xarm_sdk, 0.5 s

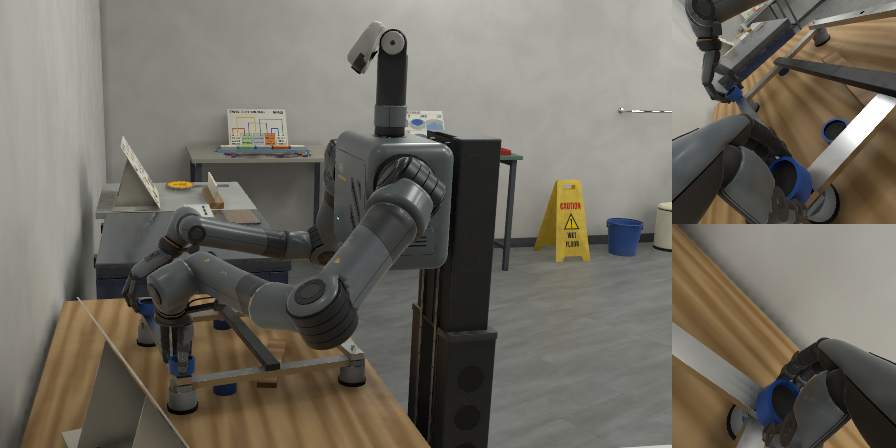R 523 -382 101, -2 -4 -100, 99 13 -2, 44, tips 16 16 123, 26 77 125, 6 77 125, -15 70 121. L 465 -7 102, 0 0 -100, 6 100 0, 45, tips 17 -15 124, 26 -76 125, 6 -77 125, -15 -69 121. Base. Camera 545 1445 712, -25 -94 -22, -97 25 3
right.set_servo_cartesian([522.8, -382.4, 101.0, -178.7, 2.4, 97.4])
right.set_gripper_position(391)
right.move_thumb(16.4, 16.5, 123.4)
right.move_index(26.3, 76.8, 124.9)
right.move_middle(5.6, 77.4, 124.5)
right.move_ring(-14.7, 70.4, 121.0)
left.set_servo_cartesian([465.4, -6.8, 101.6, -179.8, -0.2, 176.6])
left.set_gripper_position(397)
left.move_thumb(17.3, -15.1, 124.0)
left.move_index(26.2, -76.2, 124.9)
left.move_middle(5.6, -76.6, 124.8)
left.move_ring(-14.6, -69.4, 120.7)
base.move(0.0, 0.0, 0.0)

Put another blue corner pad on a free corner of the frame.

right.set_servo_cartesian([523.1, -382.0, 98.7, -179.1, 2.8, 35.2])
right.set_gripper_position(259)
right.move_thumb(17.9, 30.3, 121.4)
right.move_index(25.3, 67.9, 123.7)
right.move_middle(5.6, 72.5, 123.6)
right.move_ring(-14.9, 70.3, 121.0)
left.set_servo_cartesian([465.5, -6.0, 100.3, -179.7, -0.4, 118.2])
left.set_gripper_position(263)
left.move_thumb(18.3, -26.0, 122.9)
left.move_index(26.2, -69.2, 124.1)
left.move_middle(5.6, -71.4, 123.8)
left.move_ring(-14.9, -69.4, 120.7)
